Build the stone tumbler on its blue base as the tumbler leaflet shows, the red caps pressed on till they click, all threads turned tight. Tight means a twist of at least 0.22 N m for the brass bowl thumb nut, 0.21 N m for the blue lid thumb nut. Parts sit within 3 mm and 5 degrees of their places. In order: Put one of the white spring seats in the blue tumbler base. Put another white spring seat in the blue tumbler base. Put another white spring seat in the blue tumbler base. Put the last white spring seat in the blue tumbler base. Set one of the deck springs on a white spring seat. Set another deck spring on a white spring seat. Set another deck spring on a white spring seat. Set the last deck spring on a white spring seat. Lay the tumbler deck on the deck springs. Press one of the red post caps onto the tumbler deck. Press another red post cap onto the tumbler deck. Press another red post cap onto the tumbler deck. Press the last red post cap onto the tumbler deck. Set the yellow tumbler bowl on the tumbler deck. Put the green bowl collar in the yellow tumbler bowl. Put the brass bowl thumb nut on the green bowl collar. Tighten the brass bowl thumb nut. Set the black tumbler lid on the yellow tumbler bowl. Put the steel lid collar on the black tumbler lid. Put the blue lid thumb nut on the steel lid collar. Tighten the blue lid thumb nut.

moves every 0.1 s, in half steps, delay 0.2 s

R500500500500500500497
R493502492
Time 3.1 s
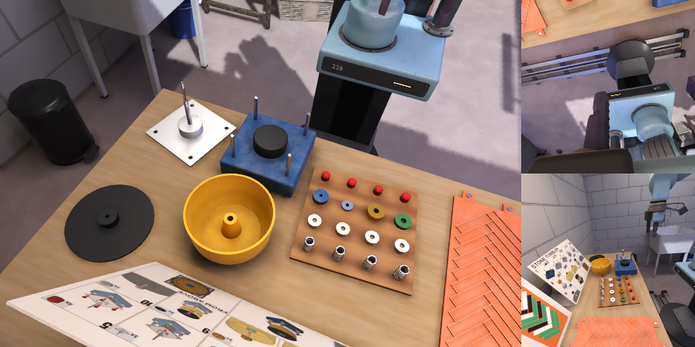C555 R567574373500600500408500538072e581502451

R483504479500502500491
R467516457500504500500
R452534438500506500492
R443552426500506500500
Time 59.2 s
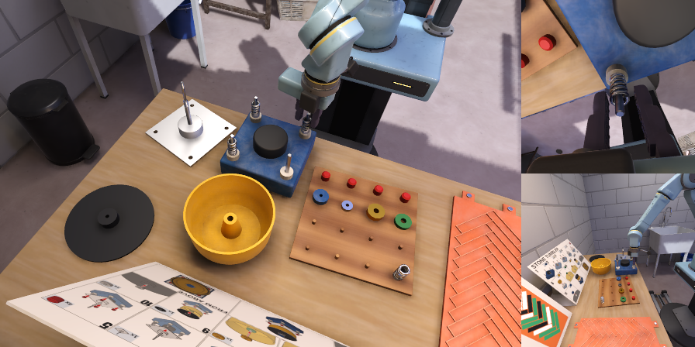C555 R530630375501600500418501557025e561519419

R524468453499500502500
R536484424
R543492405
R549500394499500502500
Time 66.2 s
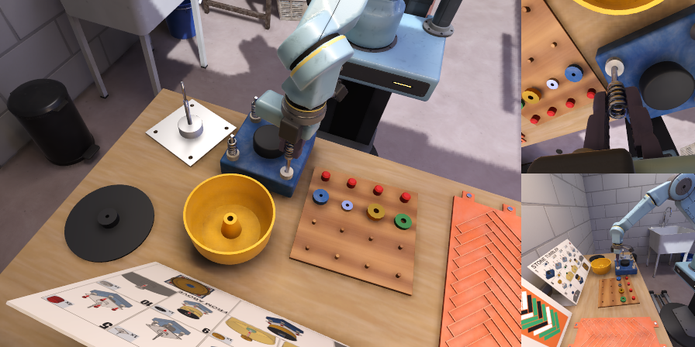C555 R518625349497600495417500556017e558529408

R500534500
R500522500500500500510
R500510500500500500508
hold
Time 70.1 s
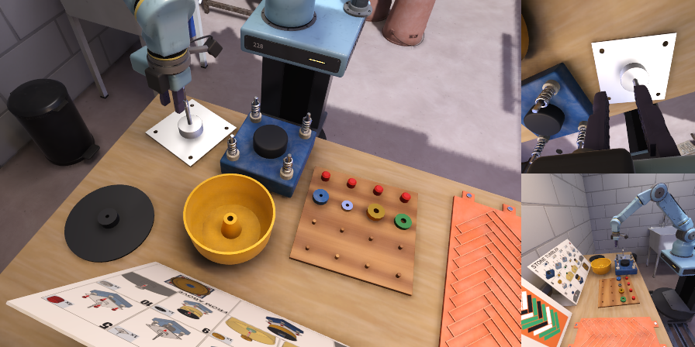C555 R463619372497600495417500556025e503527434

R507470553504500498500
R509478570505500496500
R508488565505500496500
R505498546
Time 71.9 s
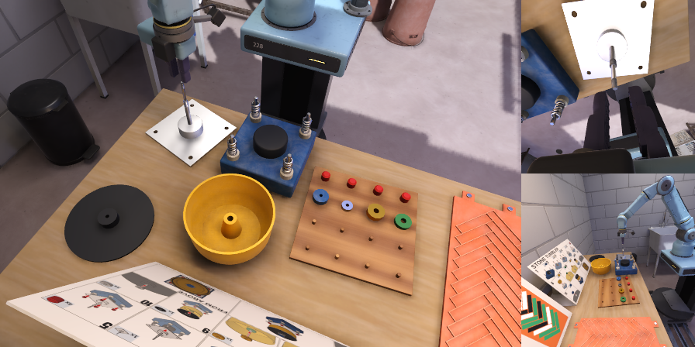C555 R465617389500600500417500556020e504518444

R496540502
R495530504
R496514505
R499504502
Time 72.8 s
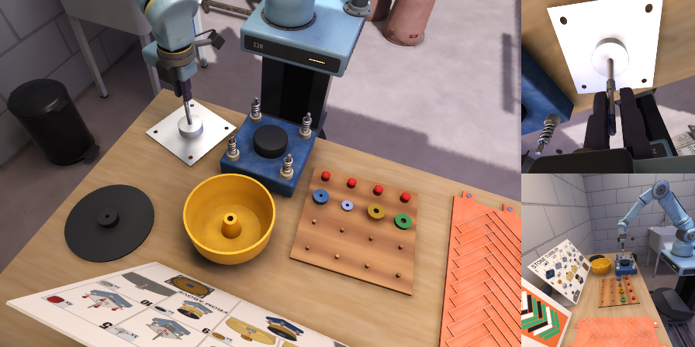C555 R464627389501600500418500557011e501523439

hold
hold
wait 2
R501480498
R501456498500496500500
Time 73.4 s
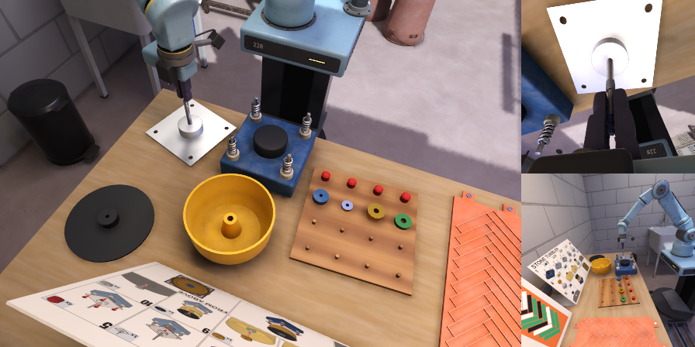C555 R464627389500600500418500557005e501523439

R505424496499492502500
R511398496499490502500
R521390489499488502500
R532396484500488500500
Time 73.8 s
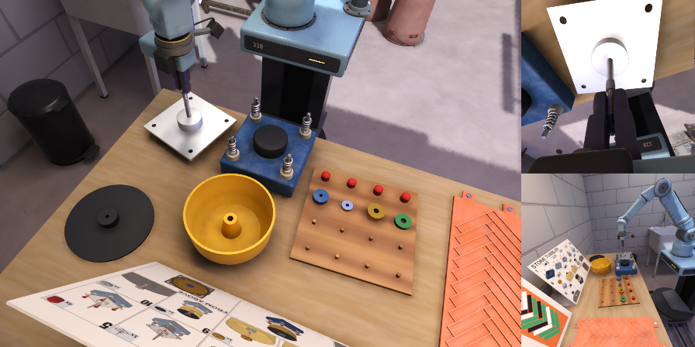C555 R465619389500600500416500554005e503520442

R547410475498488499500
R560424471498488499500
R572446465499488502500
R585462459499488502500
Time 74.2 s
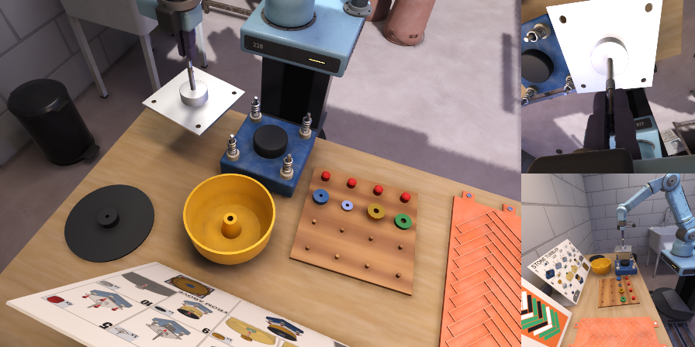C555 R472598386500600501412500547005e509513450

R595484455498488499500
R599502453498488499500
R594520454500488500500
R583528461500488500500
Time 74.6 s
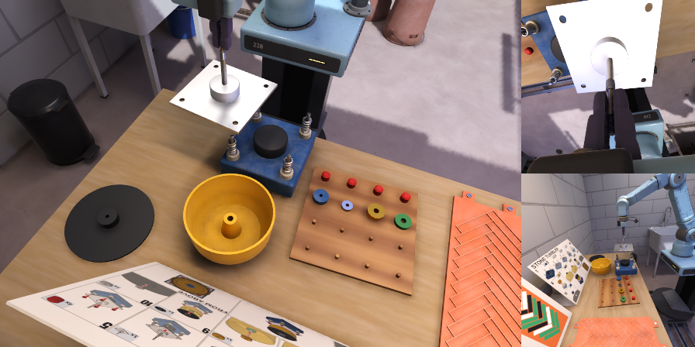C555 R489589378500600500408500538005e516512450

R558530474501492498500
R534524486500496500500
R515512494500498500500
hold
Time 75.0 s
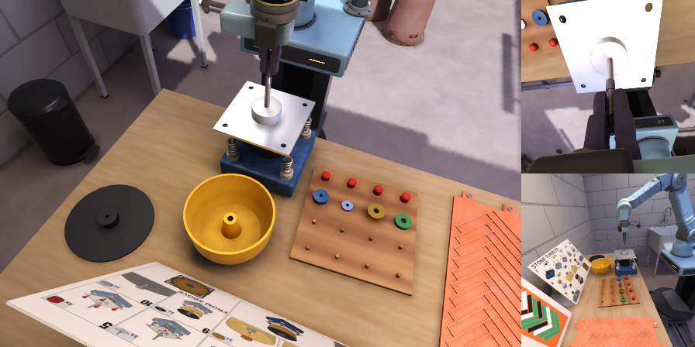C555 R507596369501600500405501531005e522515444

hold
hold
hold
R500496500
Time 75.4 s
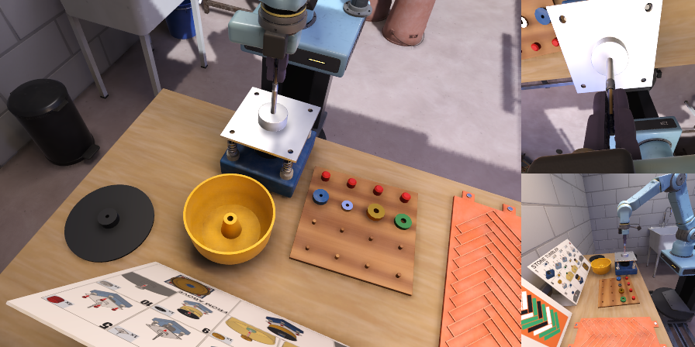C555 R509598368501600500405501530005e522516443

R500498500
R500502500502498501500
R499506502
R499508502
R499506502
R500508500
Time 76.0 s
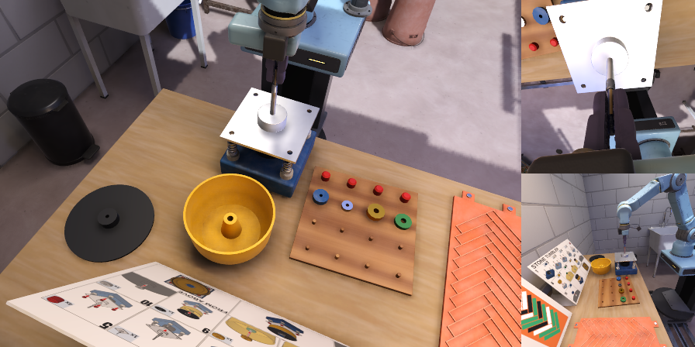C555 R509599368500600501404500529005e522516443

R500508500
R502508501
R502508501
R500508500
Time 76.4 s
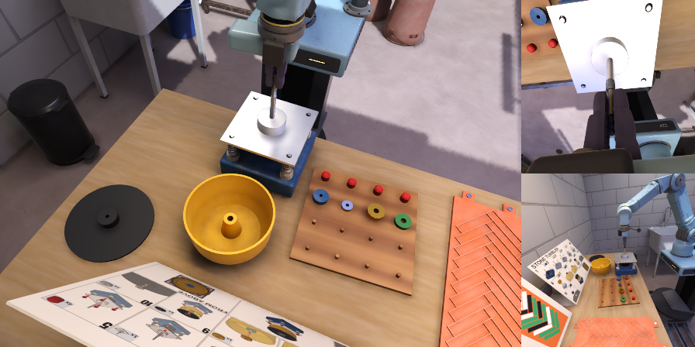C555 R509601369500600501404500529005e522517442

R500506500
R499504502
hold
hold
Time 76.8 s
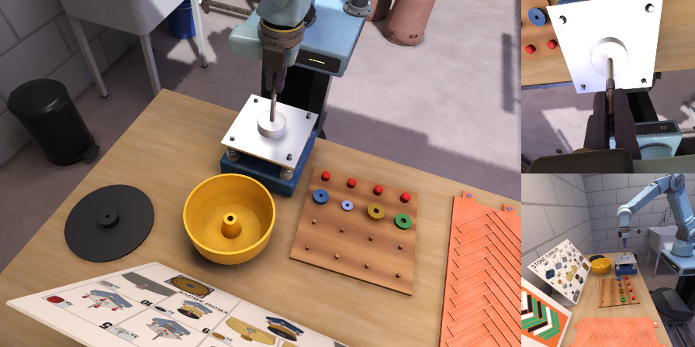C555 R509603369501600501404500529005e522517441

R500496500
hold
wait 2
R500500500500500500512
hold
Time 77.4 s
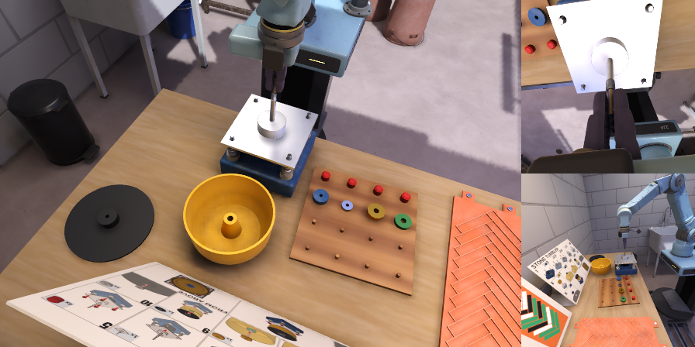C555 R509603369500600501404500529005e522517441

hold
hold
hold
hold
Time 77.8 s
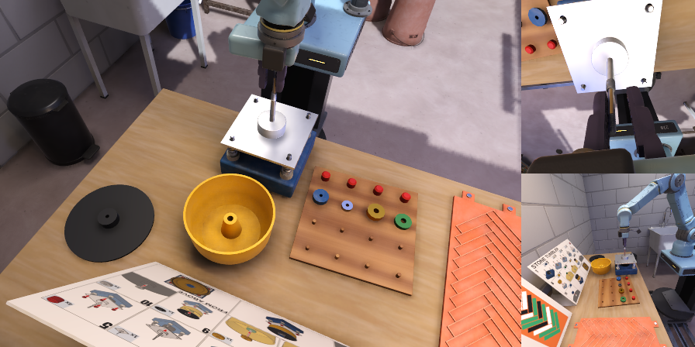C555 R509603369500600501404500529018e522517441

hold
hold
R499500502
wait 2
R501488498
R504470498
R506448499
R506436499500504500500
R517446491500514500500
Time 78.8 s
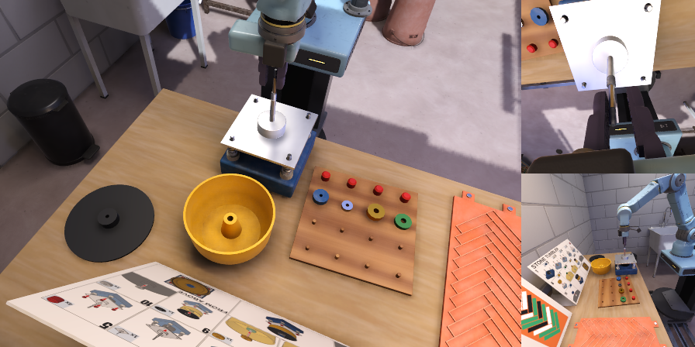C555 R509600368500600501404500529018e522516442

R534470478500526500503
R555502464500538503500
R569528457500548503503
R574558456499556502500
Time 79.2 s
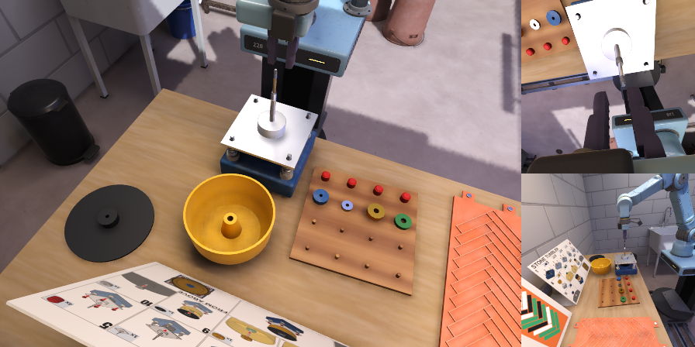C555 R514589366500600501408500539020e525515444

R567584459498562503500
R556602467498564503500
R544610473499564502503
R532614482499564502500
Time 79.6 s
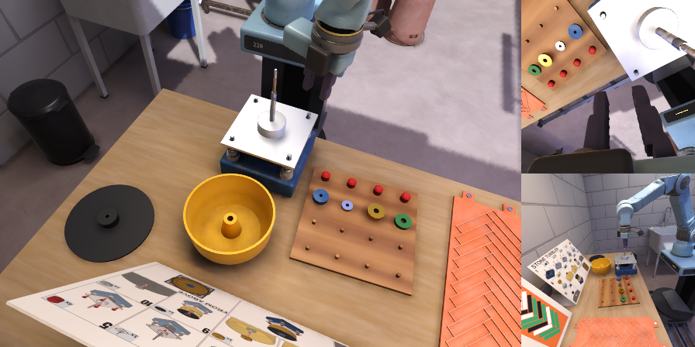C555 R528600358498600501431498573023e535523434

R523616487498562503500
R513616493498562503500
R506606495496558502500
R502580497496542502500
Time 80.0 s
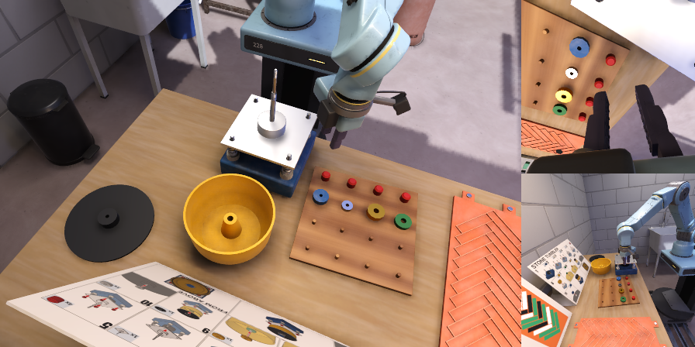C555 R536625353496600501473498596026e544534424

R502552501499528502500
R502526501499514502500
hold
hold
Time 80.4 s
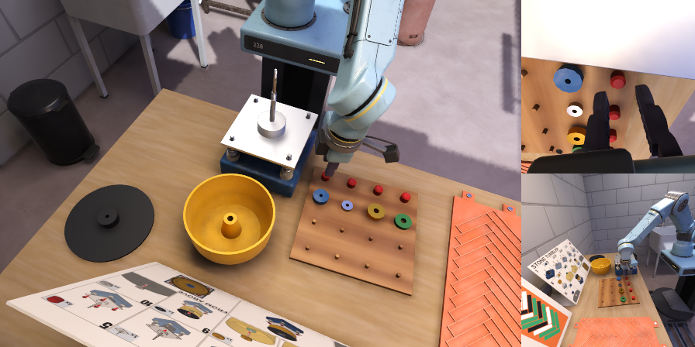C555 R537644352495600501506499600026e550544418

hold
R498514499
R498528499500500500496
R500532500
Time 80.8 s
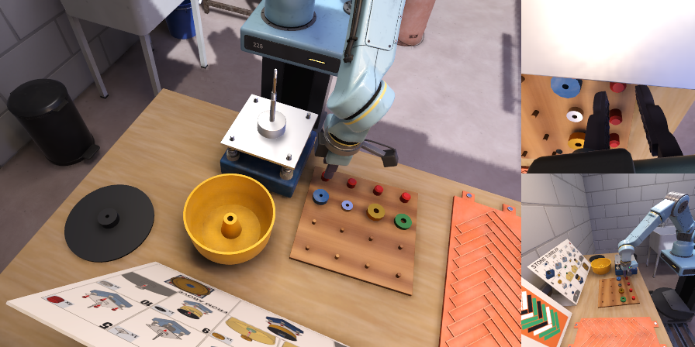C555 R537645352495600500508500600026e550545417

R502524504
R499512504
R499504502
R500500500
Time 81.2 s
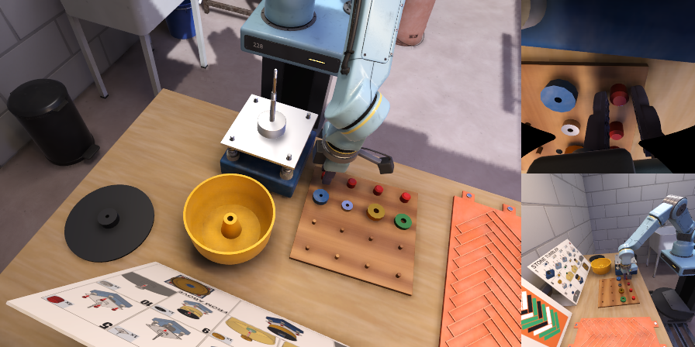C555 R537651353494600501508500600022e551548415

R501500498500500500478
hold
R500500500
hold
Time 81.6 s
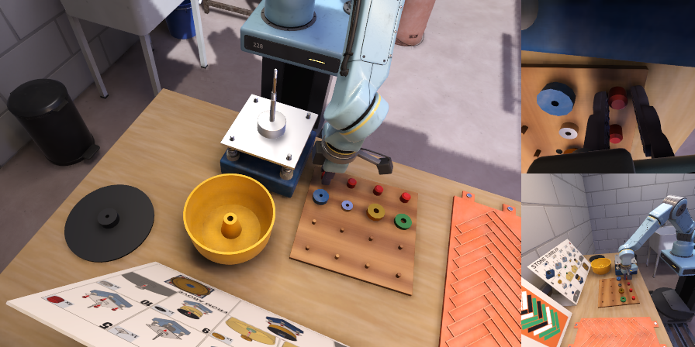C555 R537651353495600501508500600021e551548415

hold
hold
R500480500500498500500
R499458502500494500500
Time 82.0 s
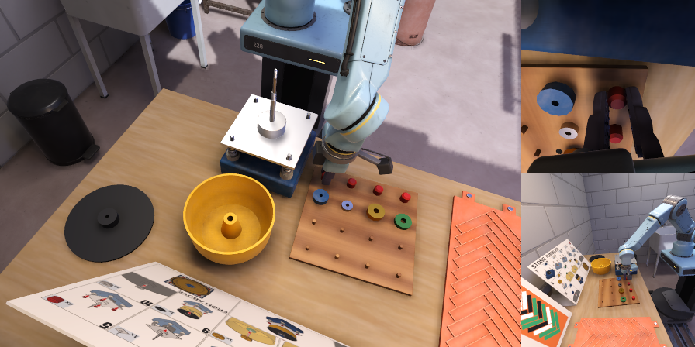C555 R537651353495600501508500600017e551548415

R498430503500484500500
R494410505501472498500
R486396512501464498500
R479390521500462500500
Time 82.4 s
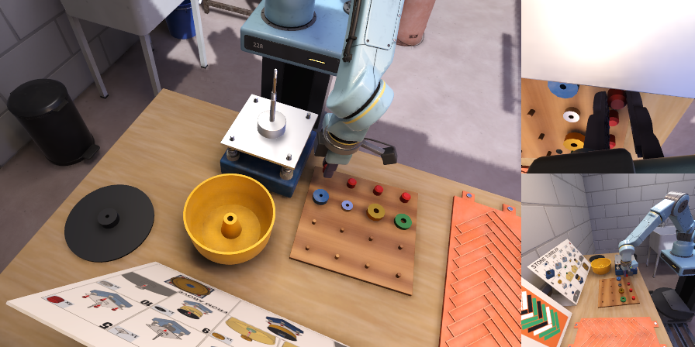C555 R537643353495600500502500600017e550543419

R470394532500460500500
R457402543500460500500
R446418554500462500500
R437434562500462500500
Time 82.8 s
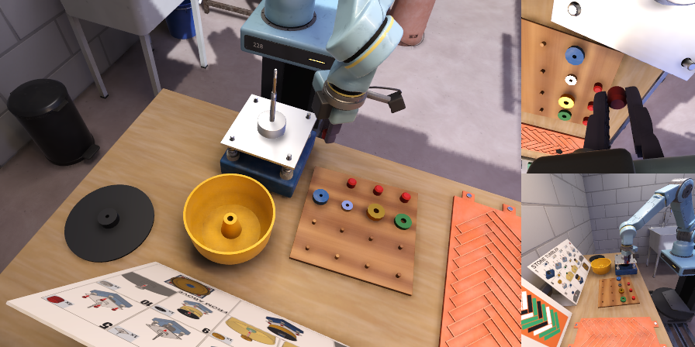C555 R533619357495600498474500596017e543528430

R429460569500462500500
R427486572502464501500
R432514569502466501500
R438536564502466501500
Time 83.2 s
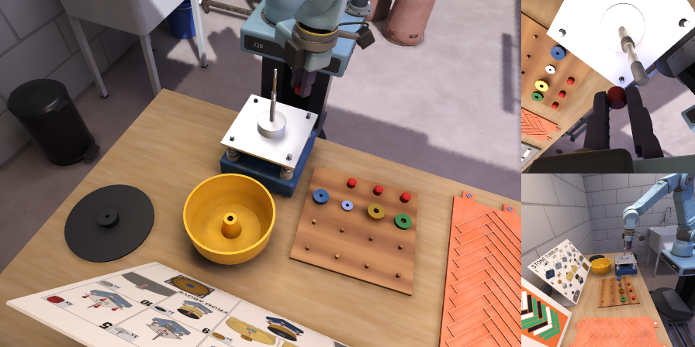C555 R519605371496600496447501585017e533515444

R449560549500466500500
R465574536500468500500
R480566520499476502500
R491548508499484502500
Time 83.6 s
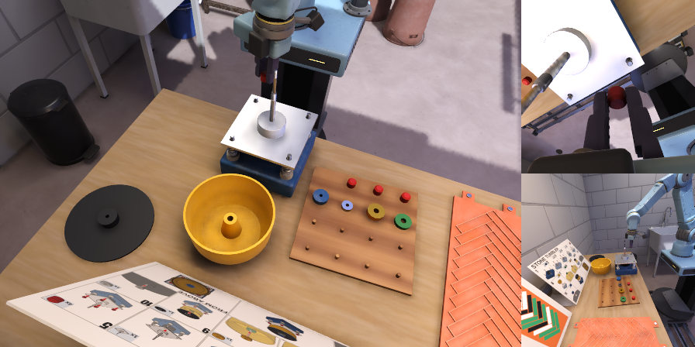C555 R505612384497600496426501568017e524512449

R498524503500492500500
R500508500
hold
hold
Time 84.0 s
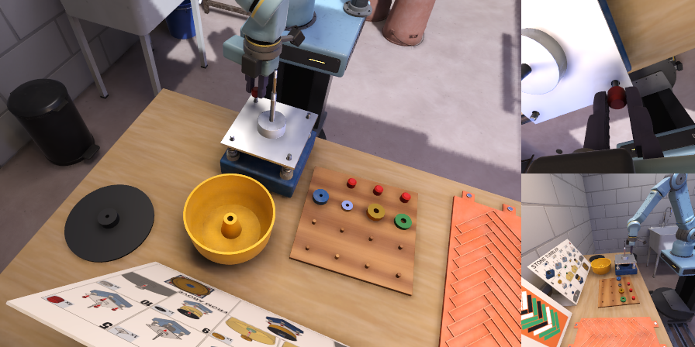C555 R502623386497600495418500557017e521515445

hold
R500504500502500501500
R500508500
R500510500
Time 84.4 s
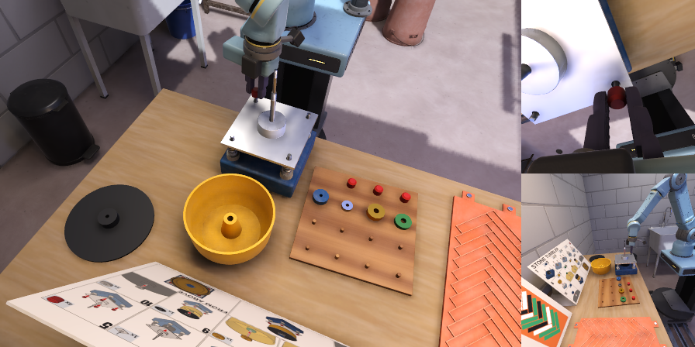C555 R502623386497600495418500557017e521515445

R502510501
R502512501
R500512500
R500512500
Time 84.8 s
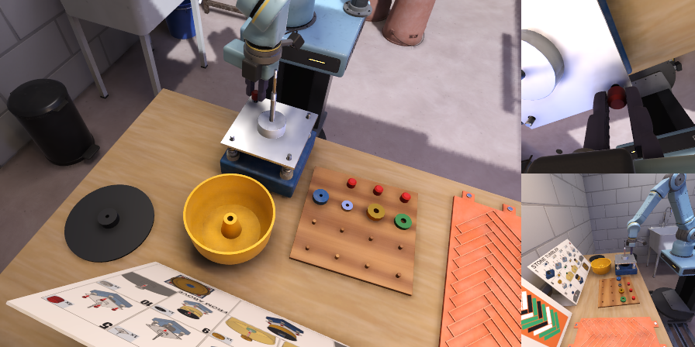C555 R502625387497600496418500557017e521516444

R500512500
R500512500
R500518500
hold
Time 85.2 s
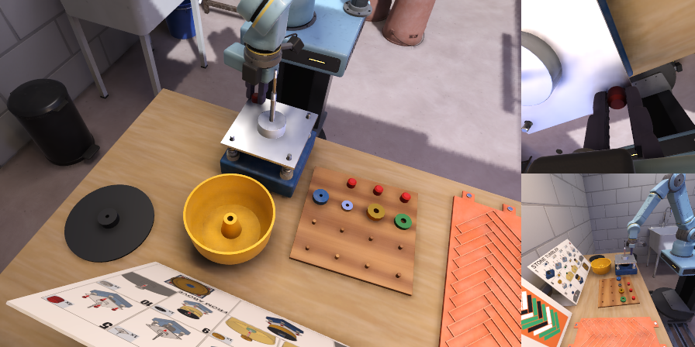C555 R502627387496600496418499557017e521516442

hold
hold
R500506500
R500498500
hold
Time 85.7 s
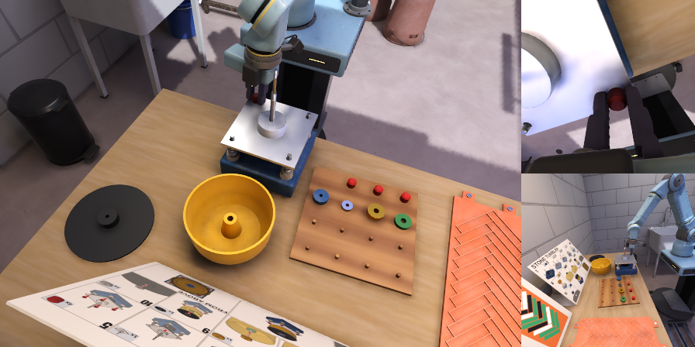C555 R502627387496600496418499557017e521517442

hold
R500496500500500500510
R500496500500500500507
hold
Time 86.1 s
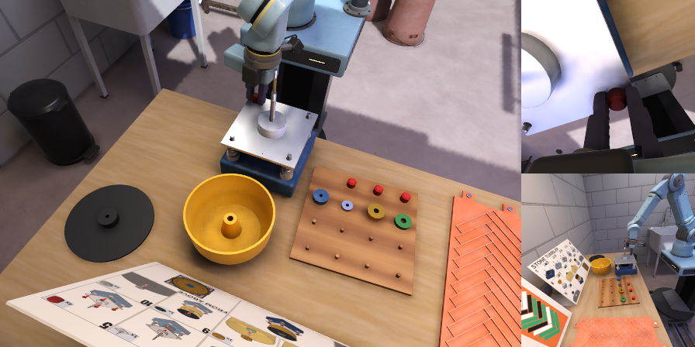C555 R502627387497600496418500557017e521517442

hold
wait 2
R501482498
R505460496
R510434493
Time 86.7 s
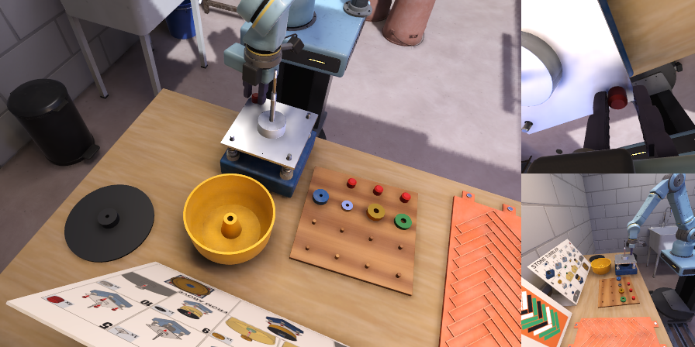C555 R502627386497600496418500557024e521516442

R518420486
R532424474501500498500
R549440462
R569468447503500500500
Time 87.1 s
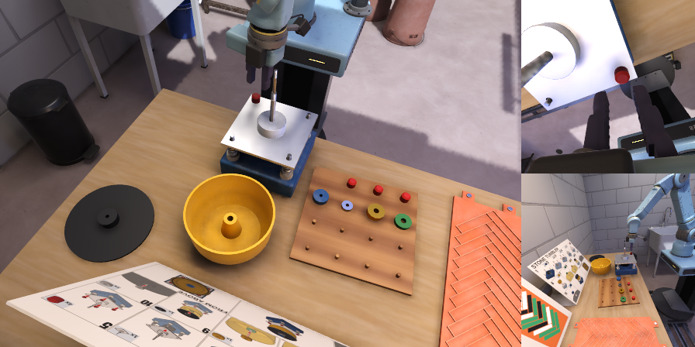C555 R505614385497600496418500557024e523512449

R582492437503500500503
R589518430502500497500
R591538428
R589556430501500498500
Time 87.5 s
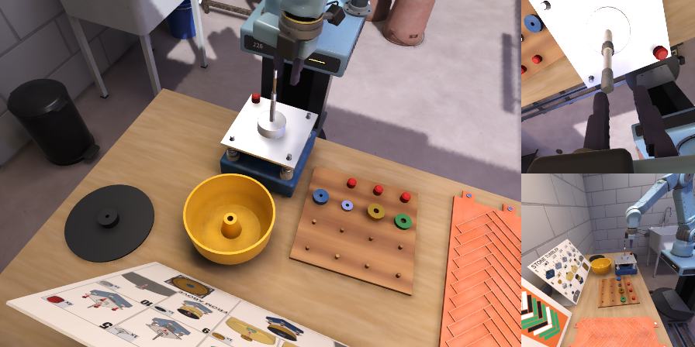C555 R519605374497600497418499557025e529514446

R584568436
R577580443501500498500
R569590447
R555596454500500497500
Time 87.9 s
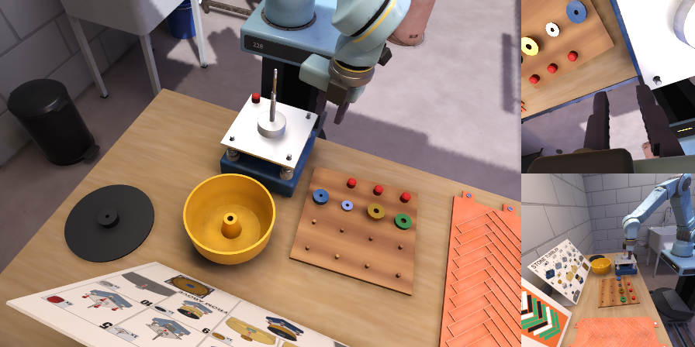C555 R538616360498600499418499557027e538525432

R544598466
R525582481501500498500
R512560491
R502528497498500499500
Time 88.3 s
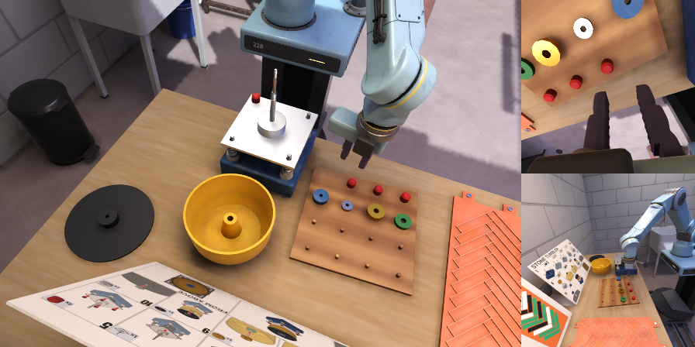C555 R551637350500600500418500557027e545541419

R500510500
hold
hold
R499516502
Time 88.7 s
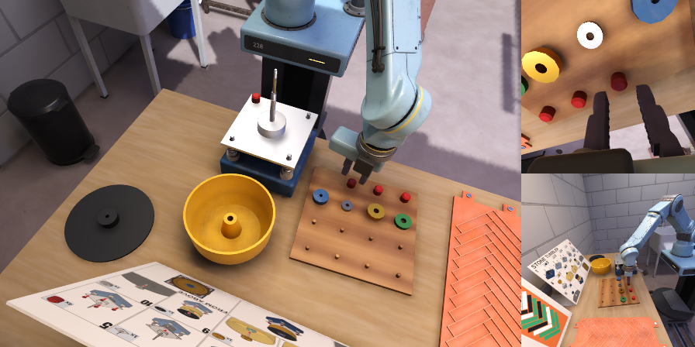C555 R553645349500600500418500557027e546546415

R499530502500500500495
R499532502
R496526502
hold
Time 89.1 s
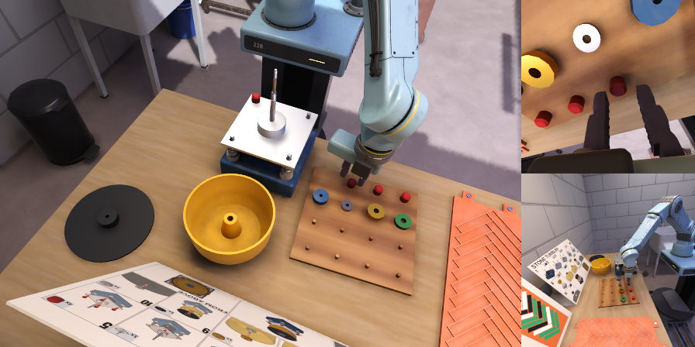C555 R553648349500600500418500557026e546548414

R499504502
hold
R500500500500500500478
hold
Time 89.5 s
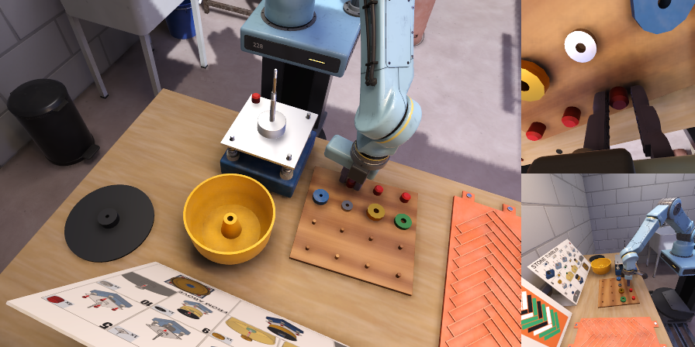C555 R552651349500600500418500557022e546549413

hold
hold
hold
hold
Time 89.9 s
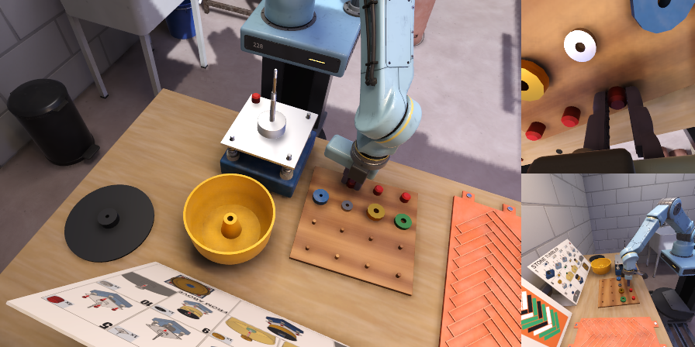C555 R552651349500600500418500557017e546549413

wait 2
R500482500
R500460500
R494432501500498500500
R489414501500496500500
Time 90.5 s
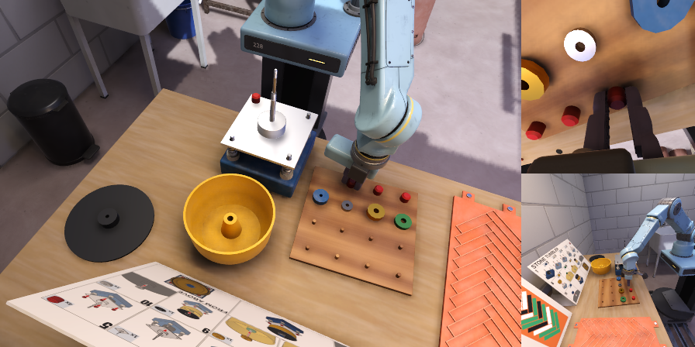C555 R552650349500600500418500557017e546549414

R479398504500494500500
R470396507500494500500
R453400509502494501500
R439408511502494501500
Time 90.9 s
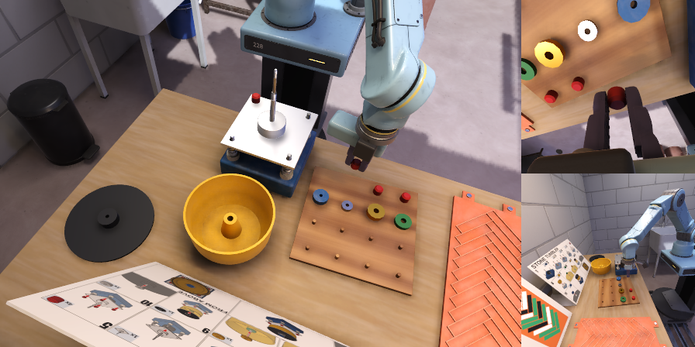C555 R550632350500600500416500555017e543539420

R423418514500494500500
R414430517500494500500
R403448518500494500500
R394466519500494500500
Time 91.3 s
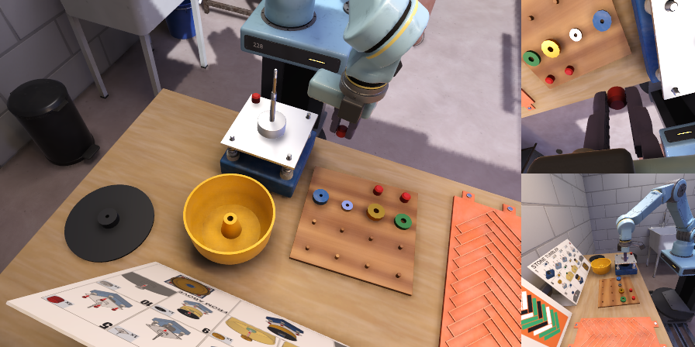C555 R537611352500600500414500551017e536529428

R389488520501494498500
R393506521
R399528520502496501500
R413544518499494502500
